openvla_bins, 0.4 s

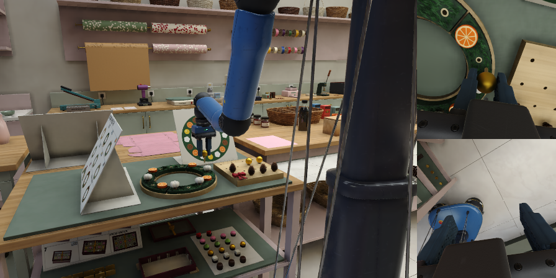R 713 -71 1323, 1 97 24, 100 -3 8, 94. L -18 60 1247, 2 97 24, 91 -12 39, 28. Base. Camera 466, -1 -97 -24

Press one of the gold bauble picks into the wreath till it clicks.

128 128 128 128 128 128 255 118 130 127 128 128 128 0 128 128 128
